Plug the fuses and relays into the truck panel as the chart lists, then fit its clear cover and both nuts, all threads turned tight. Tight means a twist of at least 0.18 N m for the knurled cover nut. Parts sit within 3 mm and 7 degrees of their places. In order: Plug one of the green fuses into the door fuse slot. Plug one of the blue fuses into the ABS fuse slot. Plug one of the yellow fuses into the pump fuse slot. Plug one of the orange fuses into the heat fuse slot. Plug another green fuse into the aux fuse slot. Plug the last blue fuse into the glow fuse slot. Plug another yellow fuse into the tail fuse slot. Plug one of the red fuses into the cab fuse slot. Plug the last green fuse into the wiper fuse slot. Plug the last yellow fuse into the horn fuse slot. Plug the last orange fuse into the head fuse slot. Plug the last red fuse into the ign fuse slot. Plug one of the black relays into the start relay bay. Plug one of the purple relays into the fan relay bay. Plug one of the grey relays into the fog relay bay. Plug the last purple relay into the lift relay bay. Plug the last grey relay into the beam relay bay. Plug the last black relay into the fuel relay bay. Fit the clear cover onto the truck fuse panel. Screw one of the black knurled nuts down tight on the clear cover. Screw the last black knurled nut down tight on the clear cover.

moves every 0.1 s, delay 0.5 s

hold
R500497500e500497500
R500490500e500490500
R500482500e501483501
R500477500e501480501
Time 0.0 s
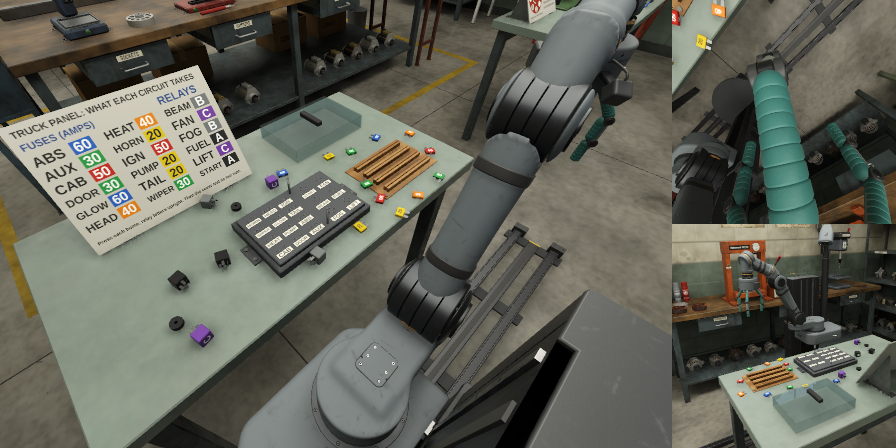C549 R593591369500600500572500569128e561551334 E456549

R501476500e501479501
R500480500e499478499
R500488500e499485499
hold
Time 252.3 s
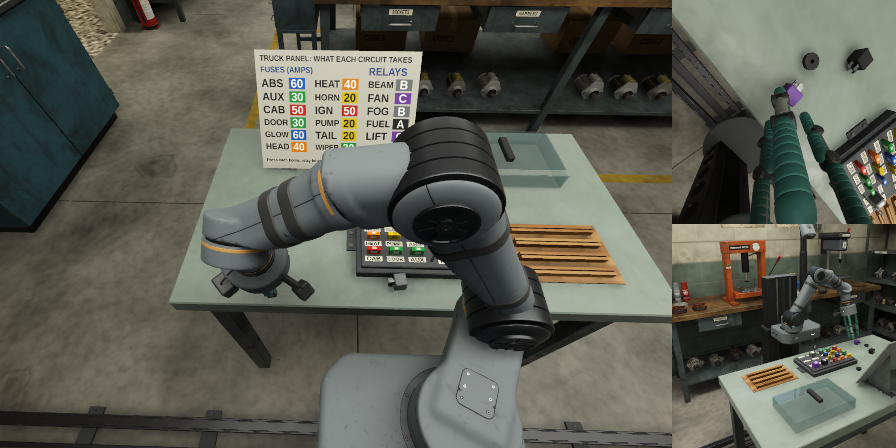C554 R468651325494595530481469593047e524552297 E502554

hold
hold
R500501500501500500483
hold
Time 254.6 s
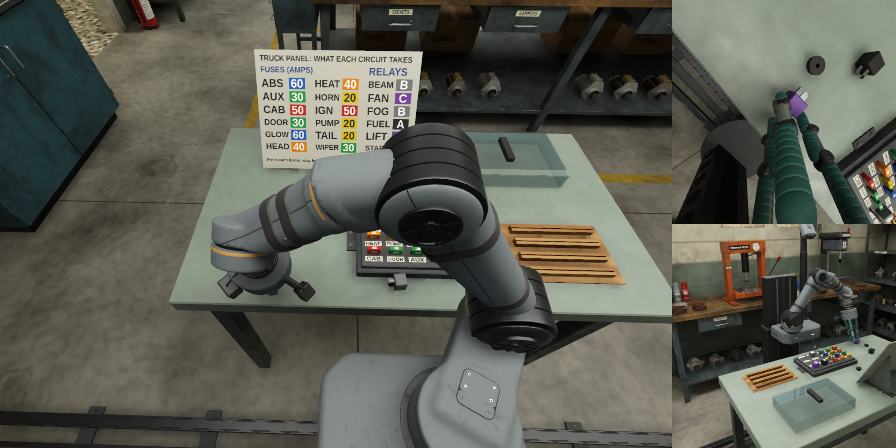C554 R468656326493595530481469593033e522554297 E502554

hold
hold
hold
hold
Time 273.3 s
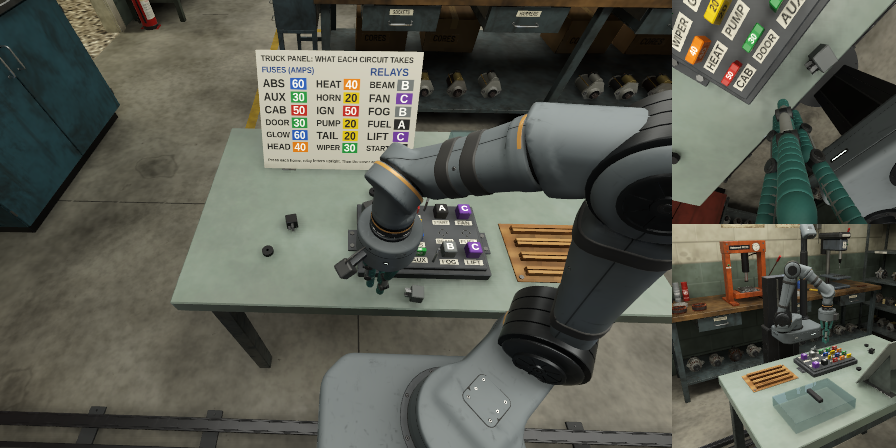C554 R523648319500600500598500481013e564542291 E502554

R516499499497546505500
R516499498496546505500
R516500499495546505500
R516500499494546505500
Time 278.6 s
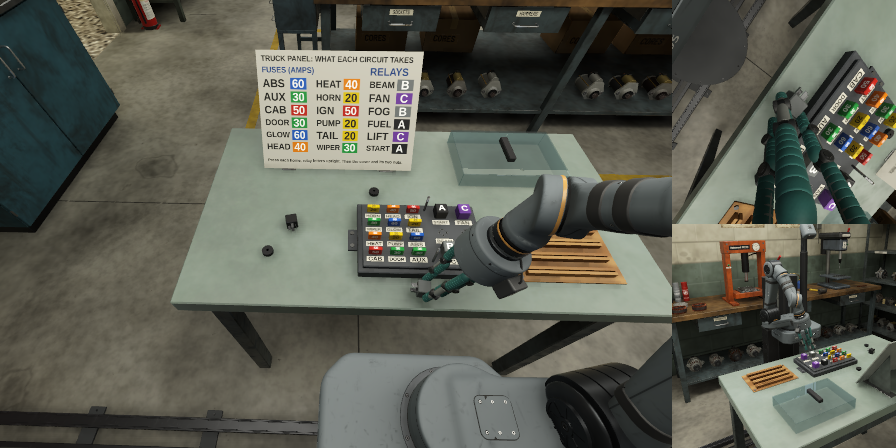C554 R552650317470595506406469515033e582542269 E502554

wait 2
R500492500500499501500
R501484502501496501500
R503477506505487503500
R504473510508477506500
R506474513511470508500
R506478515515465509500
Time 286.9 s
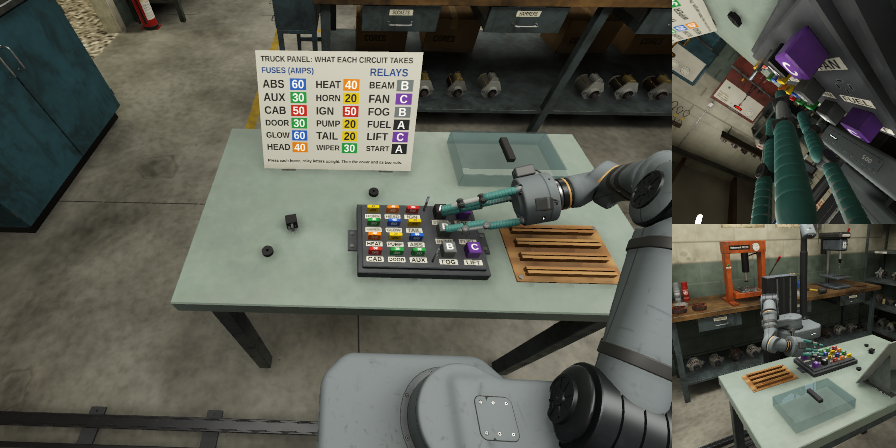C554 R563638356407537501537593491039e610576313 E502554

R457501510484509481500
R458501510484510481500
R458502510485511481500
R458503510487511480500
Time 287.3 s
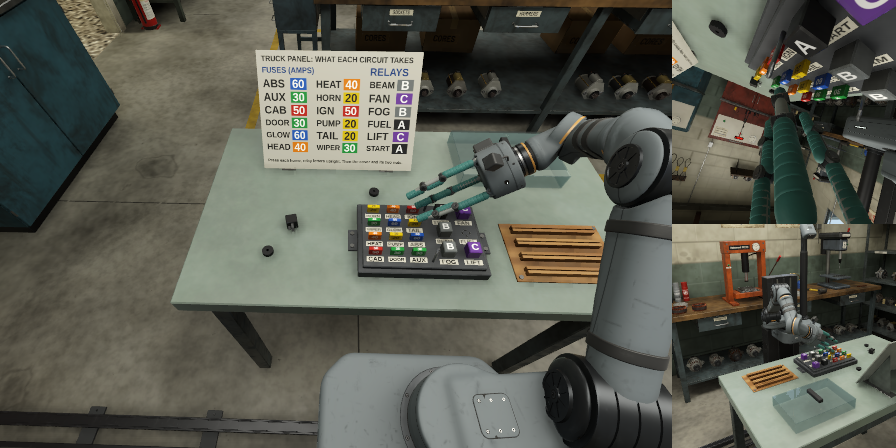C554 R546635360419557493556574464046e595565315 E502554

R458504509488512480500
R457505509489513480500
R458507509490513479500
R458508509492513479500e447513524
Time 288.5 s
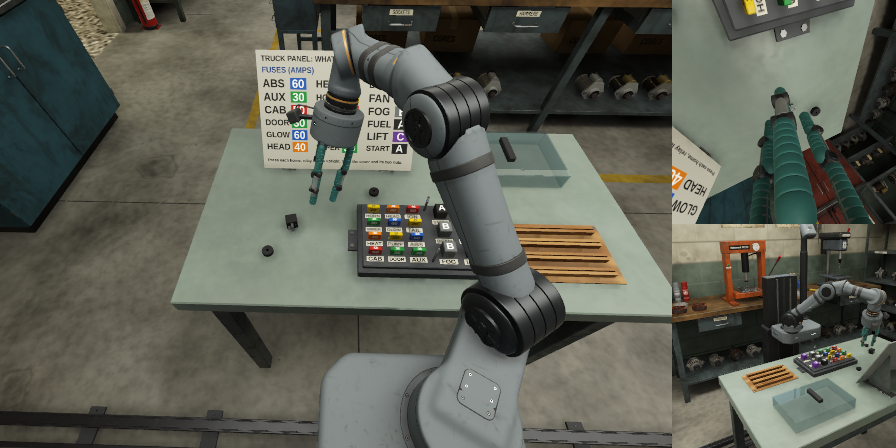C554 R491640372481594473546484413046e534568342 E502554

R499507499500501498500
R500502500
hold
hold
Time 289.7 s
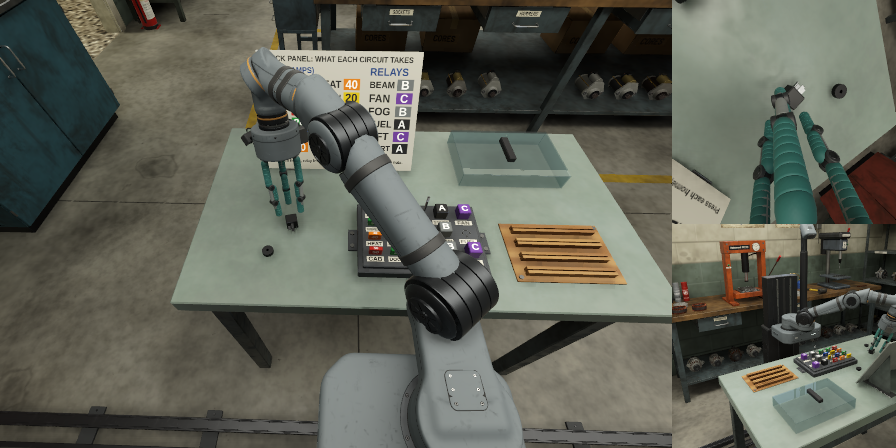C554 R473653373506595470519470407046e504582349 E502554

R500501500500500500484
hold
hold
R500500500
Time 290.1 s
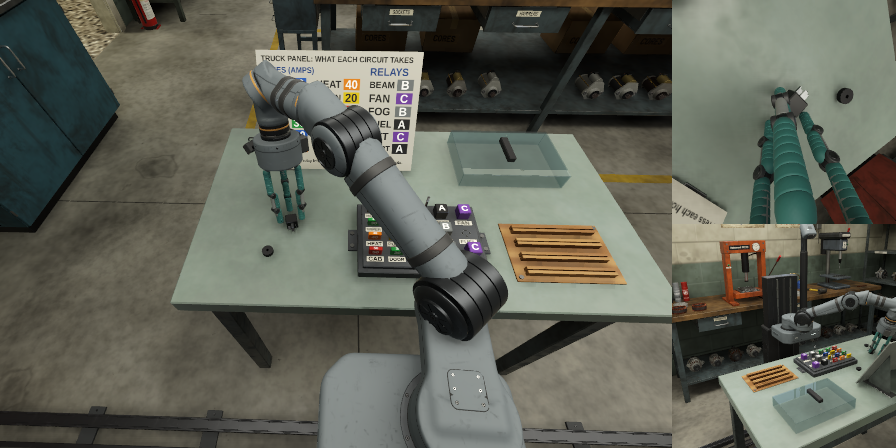C554 R474657372506595470519470407046e506583348 E502554

hold
hold
hold
R500500500500500500506
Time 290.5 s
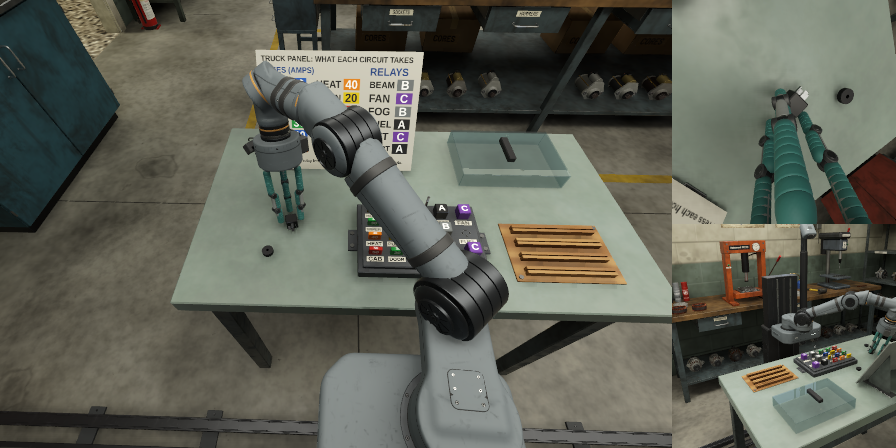C554 R474657372506595471519470406038e506583348 E502554

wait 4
R500496501500500500490
R499492502
R499487504
R498485505
R499487504
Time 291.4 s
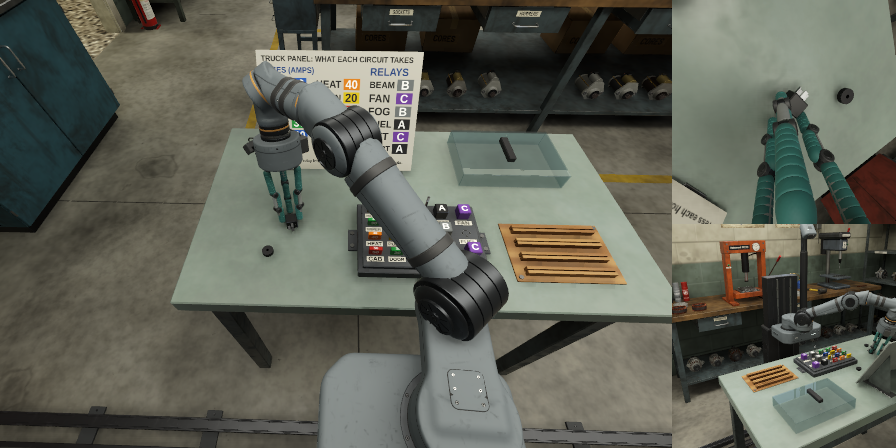C554 R474657372506595471519470407033e506583348 E502554

R499492502
R500496501
hold
hold
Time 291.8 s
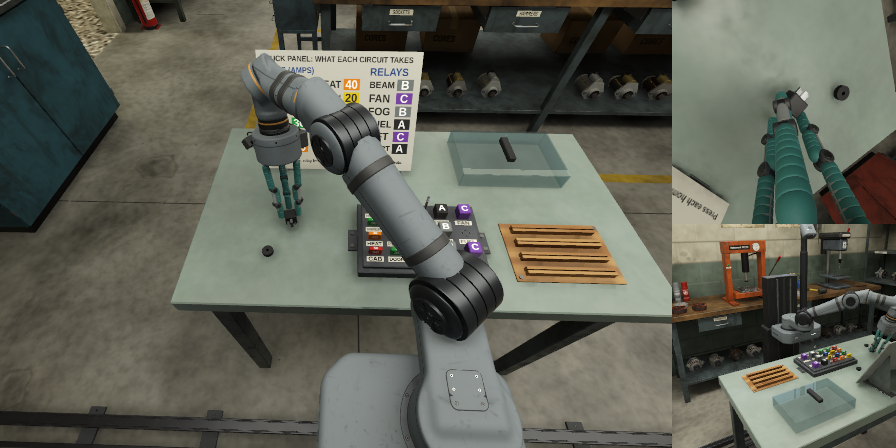C554 R474653373506595471519470406033e505582348 E502554

hold
hold
hold
hold
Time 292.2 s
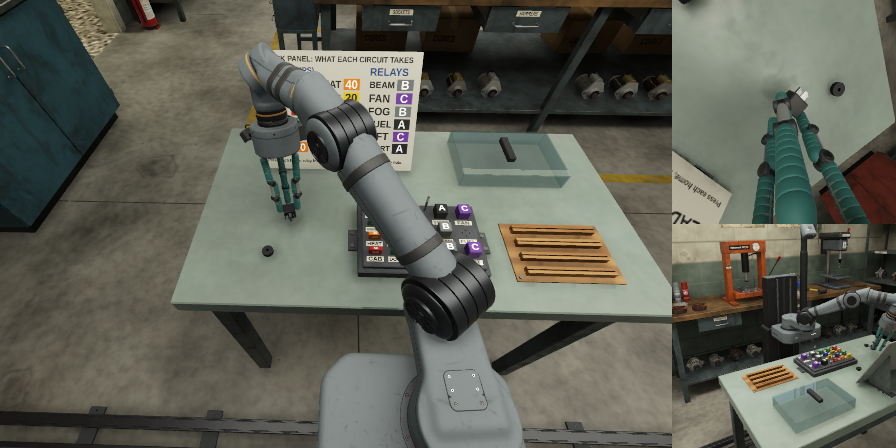C554 R473650374506595471519470407033e503581349 E502554

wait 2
R504493499500499501500
R509486499500497504500
R521479497500494509500e535482493
R532477494501491515500
R541477493502489519500
R545478492502487521500
R546481491504487521500
R547484491505487521500
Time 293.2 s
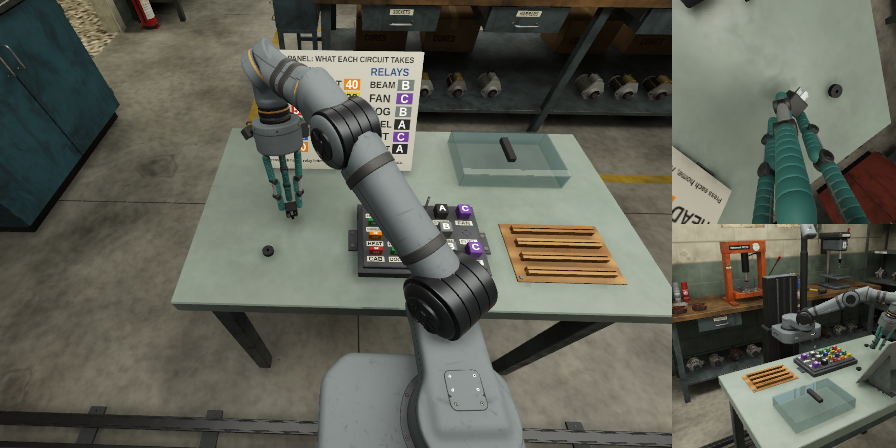C554 R475647374505596471522471407033e506578348 E502554

R548485491506487521500
R548487492508487520500
R548489492509487520500
R548490491510487520500
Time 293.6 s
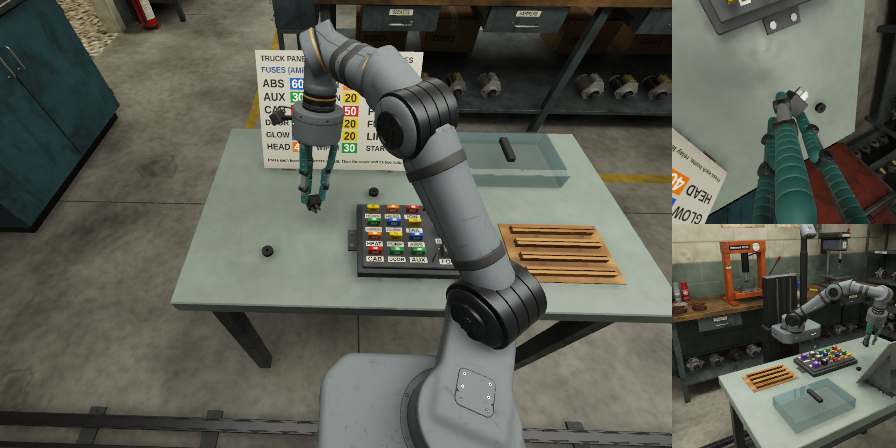C554 R491638371485595474543483411033e532567341 E502554

R548492491511488520500
R548493492512489519500
R548495492513490519500
R548496491514490519500e541511486
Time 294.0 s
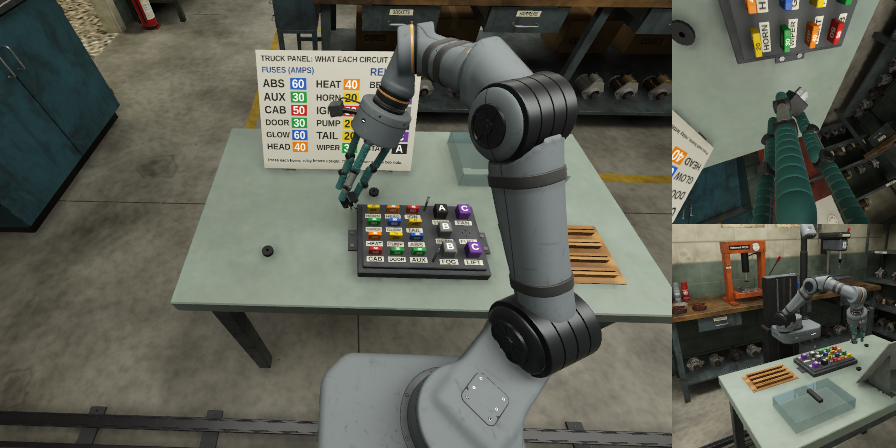C554 R511632367461590479561508421033e559558328 E502554

R548498491516491519500
R548500491517491519500
R547503492518492518500
R547505492518493517500
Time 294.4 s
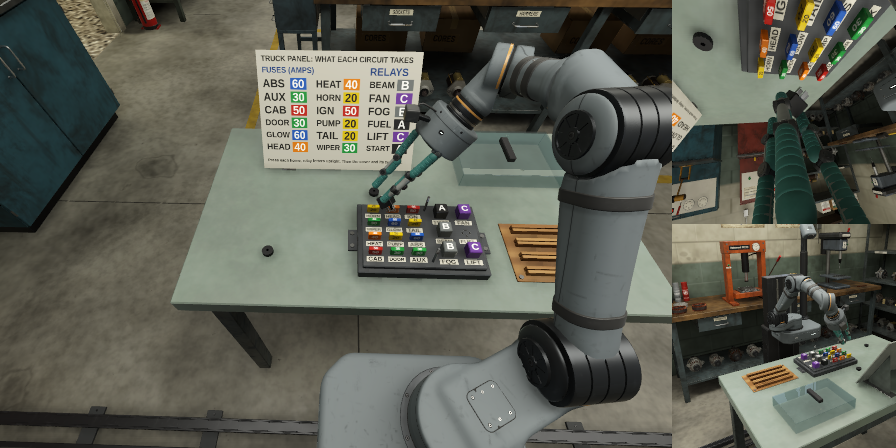C554 R532628364439578485566540436033e579556318 E502554

R547509491519495517500
R545515491519496516500
R538523493516497513500
R529529495512498510500
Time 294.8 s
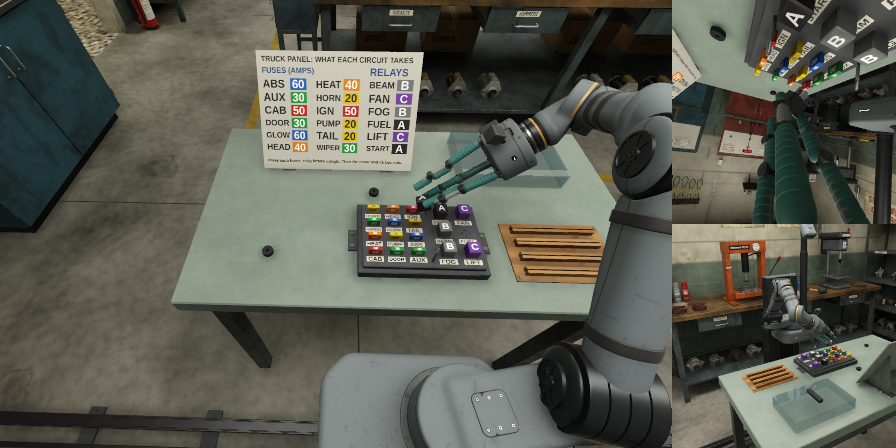C554 R553627360421560493557570458033e596561313 E502554

R516527497508499505500
R506520499
R500510499501500499500
hold
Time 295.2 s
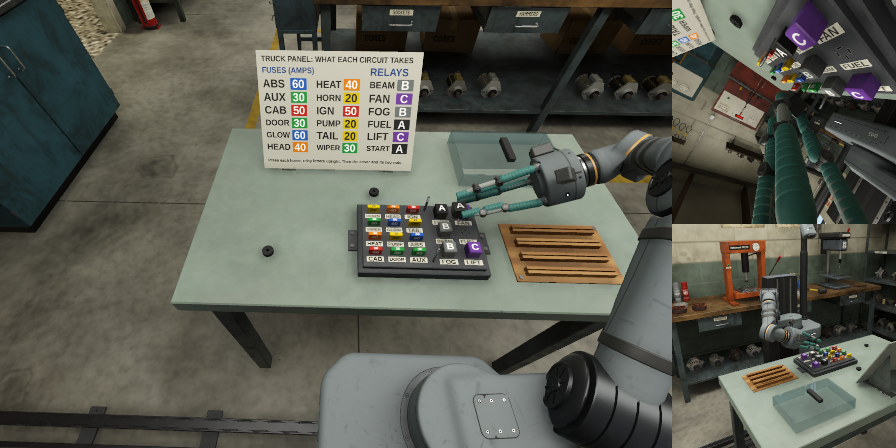C554 R573631356408540500539591485033e614573312 E502554

hold
hold
hold
hold
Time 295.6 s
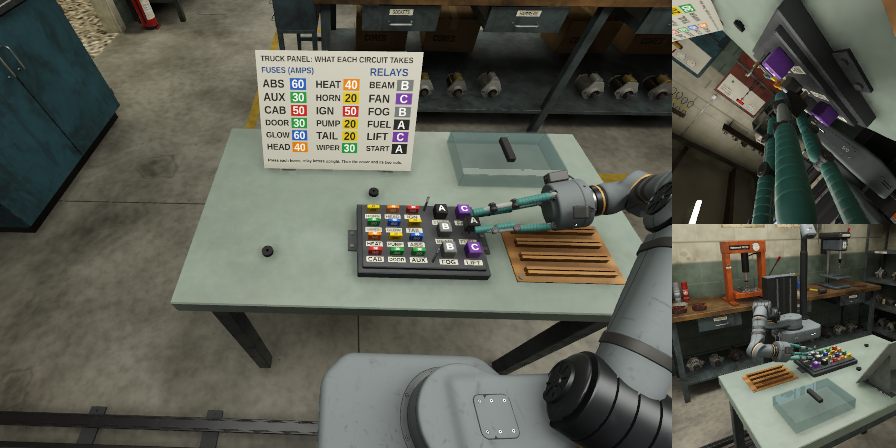C554 R581641354405530503530595497033e623585314 E502554

R500502500500500501500
R500503500
R500506500
R500507500
R500505500
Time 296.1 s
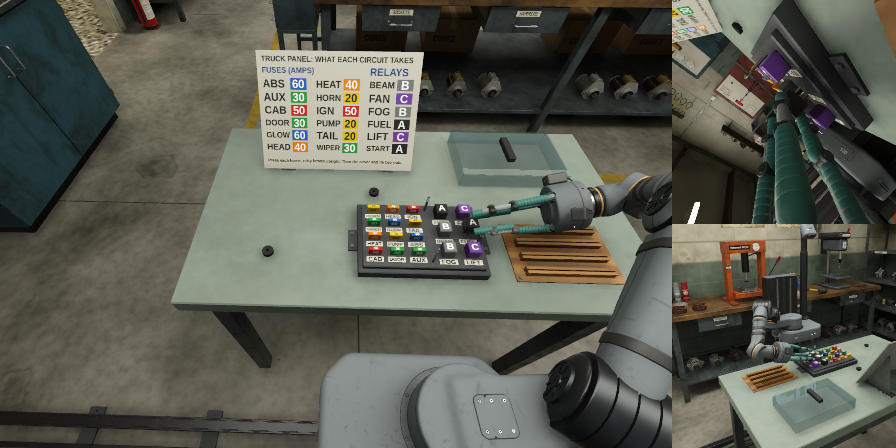C554 R581642354405531503531595498033e623585314 E502554

hold
hold
hold
hold
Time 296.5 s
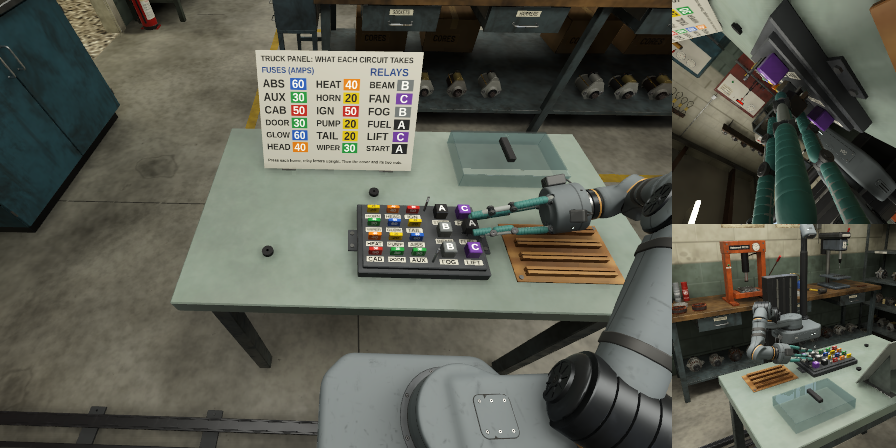C554 R581644354405530503530595498033e623586314 E502554

R500502500
R500505500
R500508500
R500510500
R500511500e500507499
R499511500
R499507500
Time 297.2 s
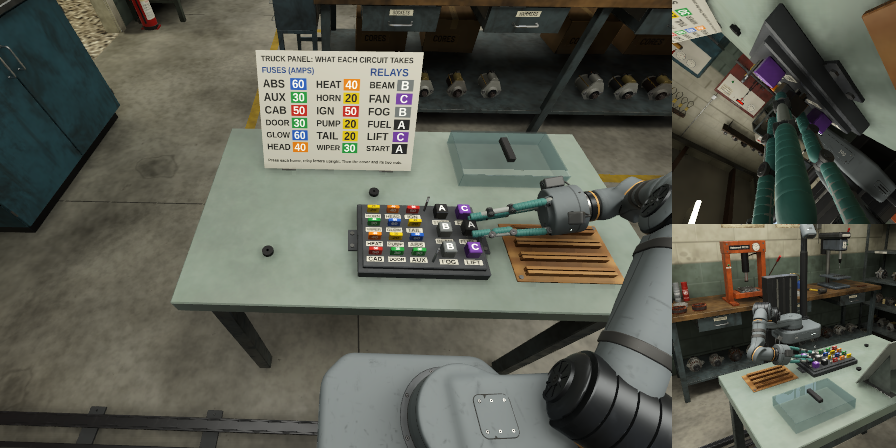C554 R581645354405529503529596497033e623587315 E502554

R499503500
R500499500
R500498500
hold
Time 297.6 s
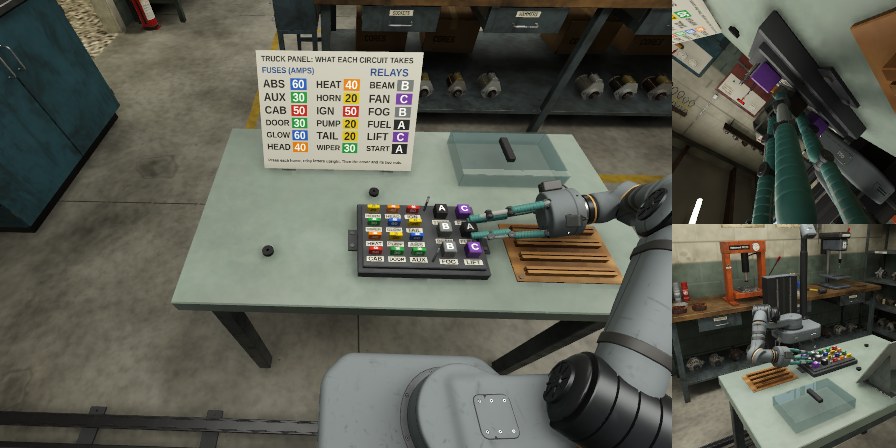C554 R581647354404528504528596497032e624589315 E502554

R500498500
hold
hold
hold
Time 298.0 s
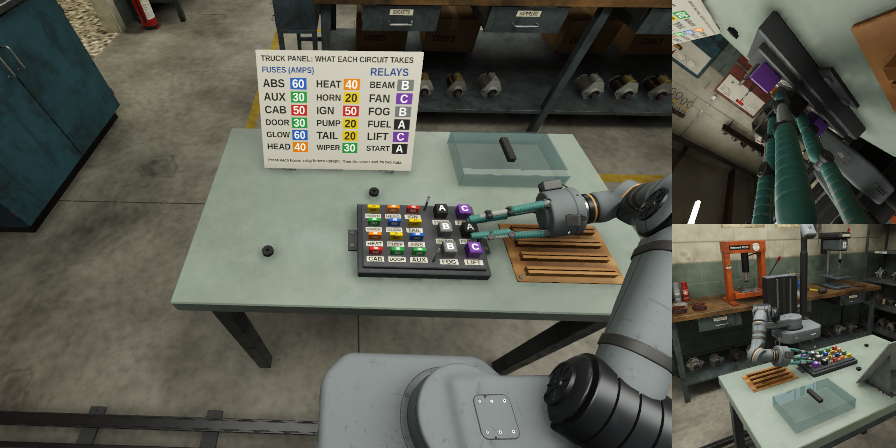C554 R581646354405530503530595498033e624589314 E502554

R500498500501501501510
R500498500501501501506
R500499500500500500500
R500501500
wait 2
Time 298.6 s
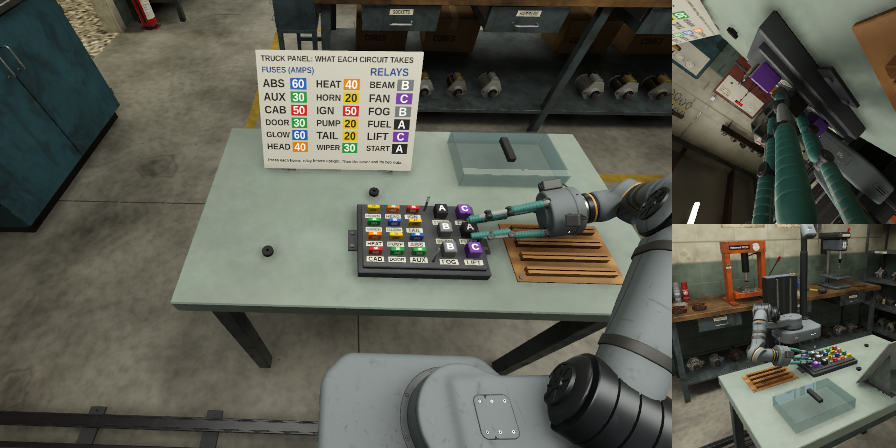C554 R581646354405530503530595498033e623588314 E502554

hold
hold
hold
R500489500
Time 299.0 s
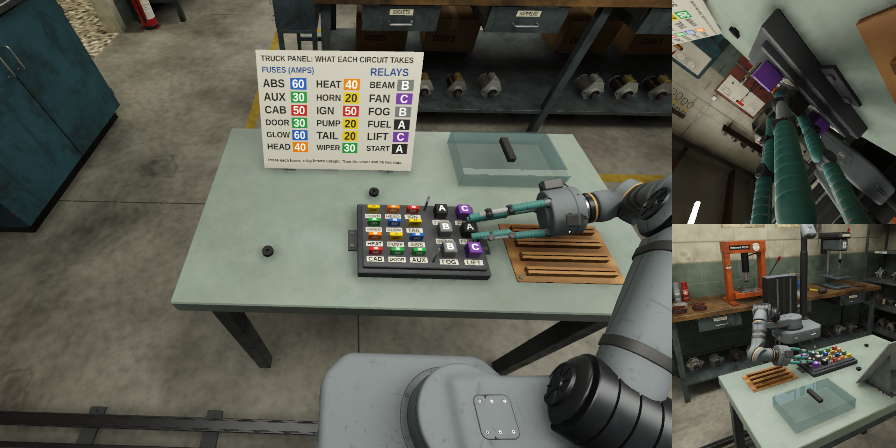C554 R581646354405530504530595498039e623588314 E502554

R500479500
R500476499
R500480499
R500489500
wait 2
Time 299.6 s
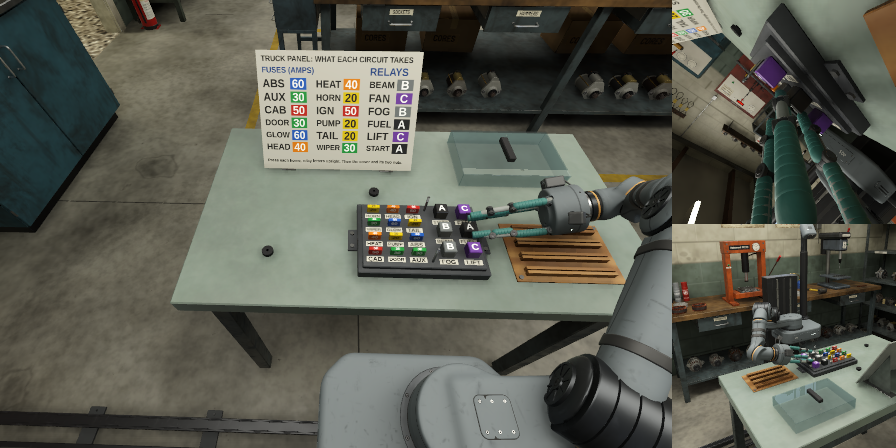C554 R581643354405530504530595498039e623587313 E502554

R500500500
B500499500
B500491500
B500477500
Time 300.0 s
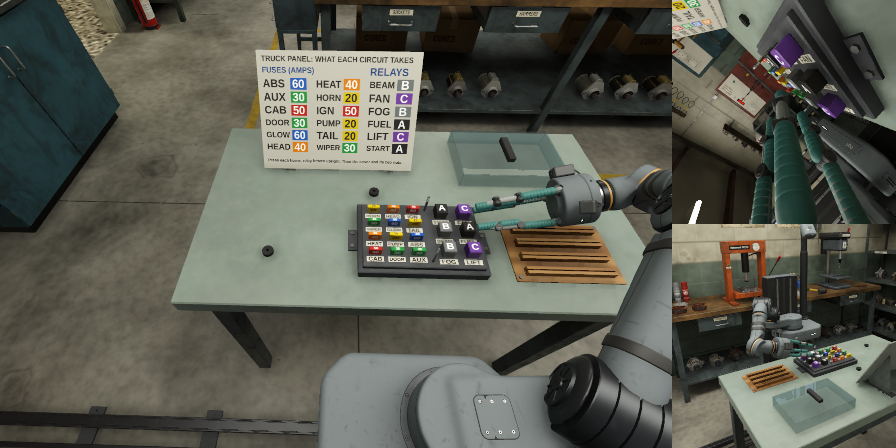C554 R581636354405530504530595498039e622582312 E502554

B500462500
B500451500
R502500500 B500445500
B500444500
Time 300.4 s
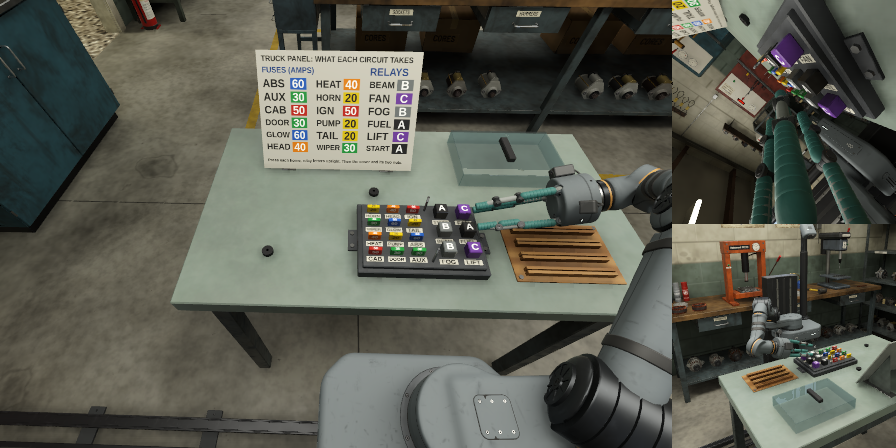C554 R581636354405530504530595498039e622582312 E502554

B500448500
B500457500
B500470500
B500486500
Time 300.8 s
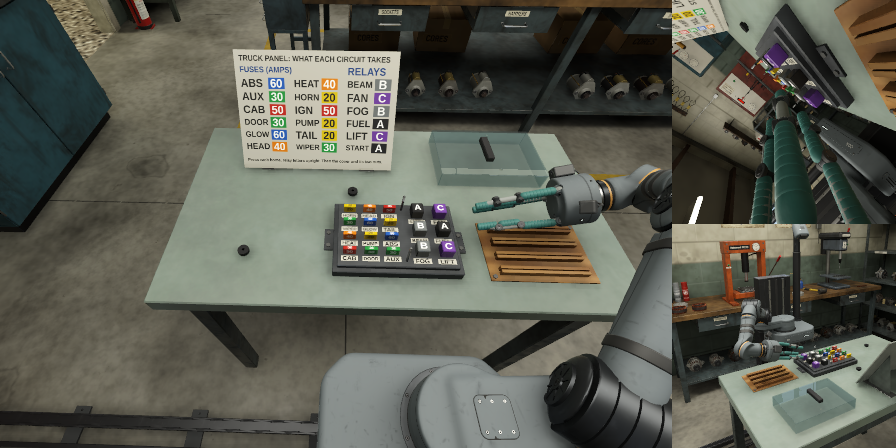C554 R581636354405530504530595498039e619582312 E502554

hold
hold
hold
hold
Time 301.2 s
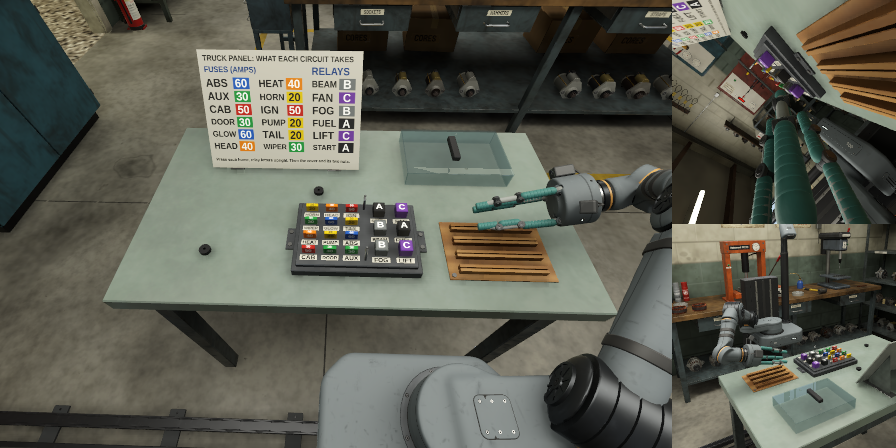C554 R581636354405530504530596498039e620582312 E502554

hold
hold
R500496504502500498516
R500491509505499495500
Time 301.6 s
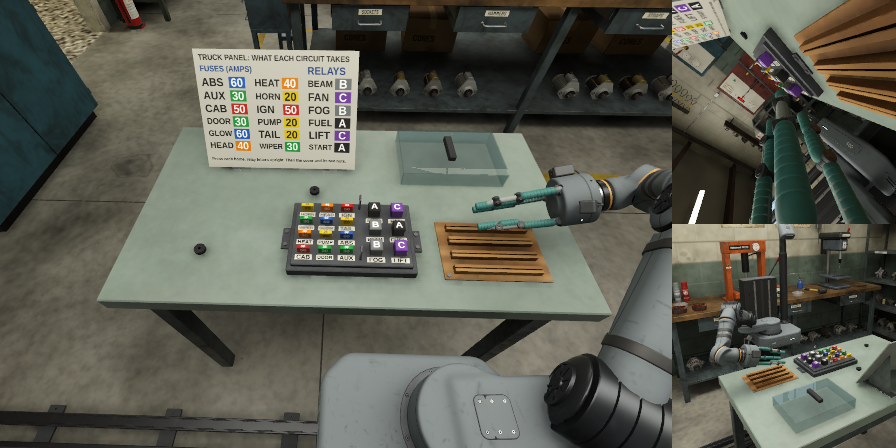C554 R581636354405530504530595498039e622582312 E502554

R499489518509498489500
R499490527513497484500
R499492533516495480500
R500494536517494479500
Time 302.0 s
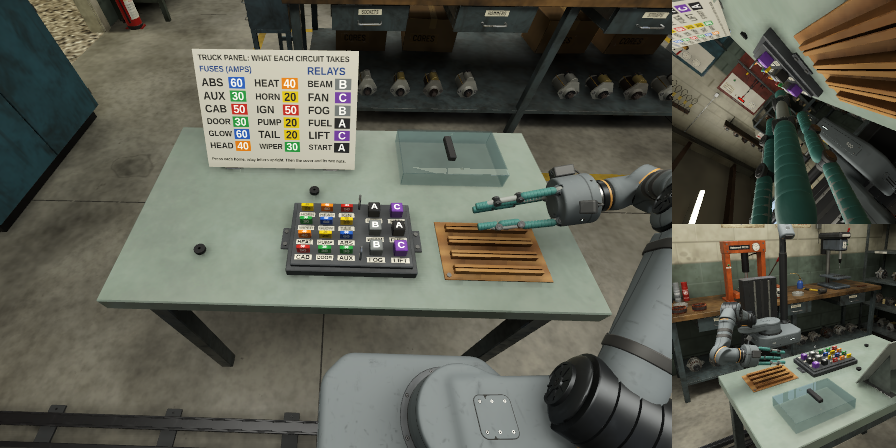C554 R581636354405530504530595498039e622582312 E502554

R499496538517493478500
R499497538516492477500
R499498538515490476500
R500499539515489476500
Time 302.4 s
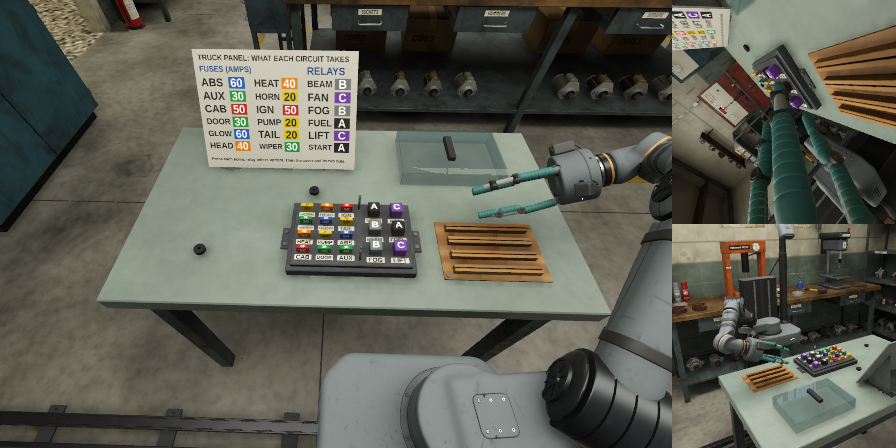C554 R581631363412546506547587514055e618576313 E502554

R499501539513489476500
R499502538512488476500
R499503539510486476500
R499505539509486476500e471507529
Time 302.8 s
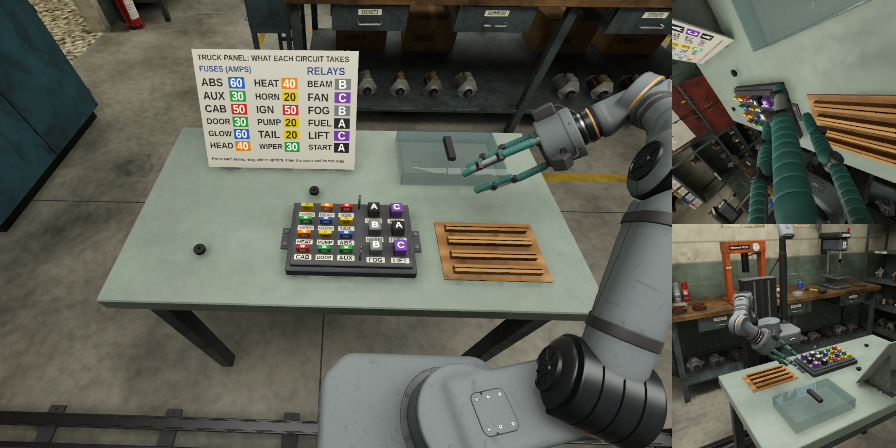C554 R581630379430571510569561539055e608570318 E502554

R499507539507486475500e468510531
R499508538506485475500
R499511535504486478500
R499513530502489481500
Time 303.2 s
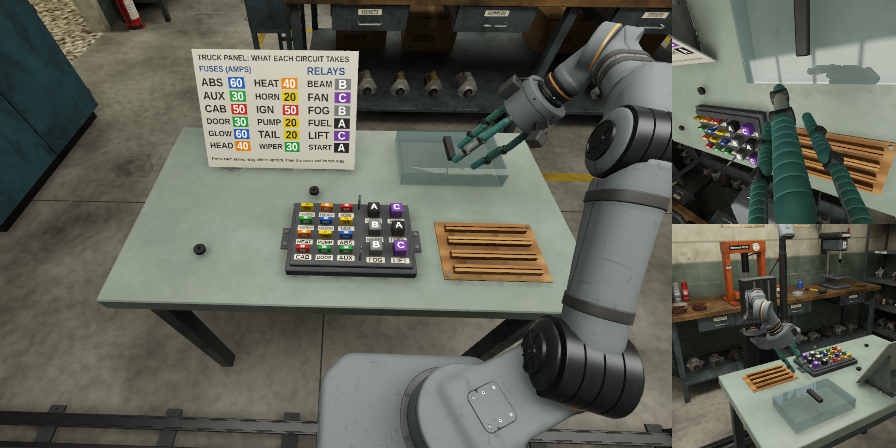C554 R580630395457589515575526561055e597568327 E502554

R500513521501493487500
R500511512501496493500
R502507505501498497500
hold
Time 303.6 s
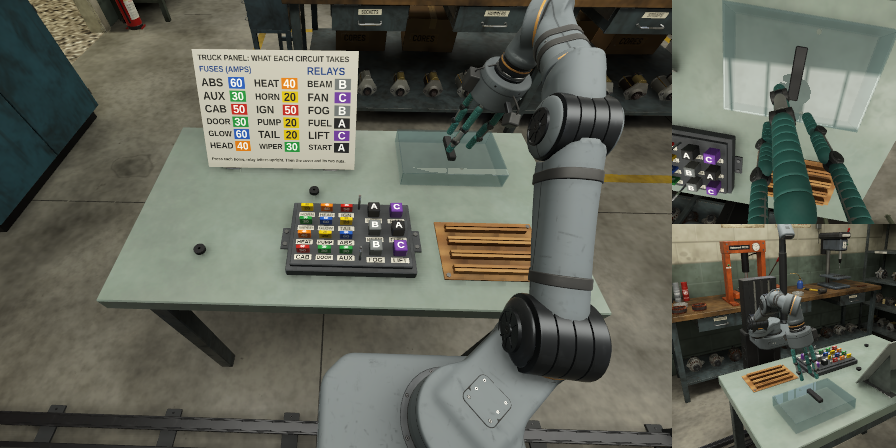C554 R580632412486598517563496578055e584571341 E502554

hold
hold
hold
hold
